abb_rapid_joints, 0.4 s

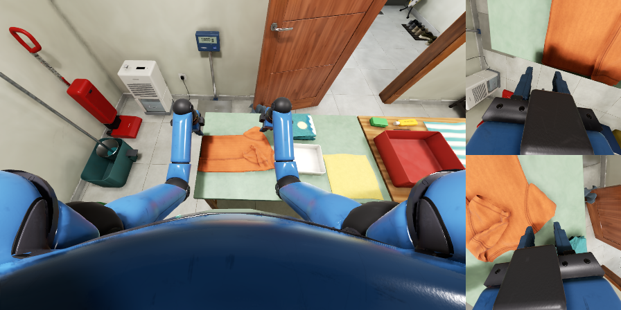R joints -3 21 94 7 -97 -79, 613 -162 946, 31 14 -94, 95 -13 29, 41. L joints -3 19 96 6 -100 -86, 595 171 941, 25 -11 -96, -97 -1 -25, 43. Torso joints 718. Base. Head 0 63. Camera 93 0 1624, 45 0 -89, 0 -100 0
T_ROB_R: MoveAbsJ [-2.7,20.5,94.5,7.2,-96.7,-79.3], vmax, fine, tool0;
T_ROB_R: g_MoveTo 41.4;
T_ROB_L: MoveAbsJ [-2.6,19.5,96.0,5.7,-100.4,-85.8], vmax, fine, tool0;
T_ROB_L: g_MoveTo 43.0;
Set_torso [718.1];
Set_base [0.0,0.0,0.0];
Set_head [-0.1,63.1];

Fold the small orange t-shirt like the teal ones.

T_ROB_R: MoveAbsJ [-2.8,20.6,94.8,7.2,-97.1,-79.2], vmax, fine, tool0;
T_ROB_L: MoveAbsJ [-2.6,19.6,96.4,5.7,-100.9,-85.8], vmax, fine, tool0;
Set_torso [710.1];
Set_base [0.1,0.1,0.0];
Set_head [0.0,63.1];
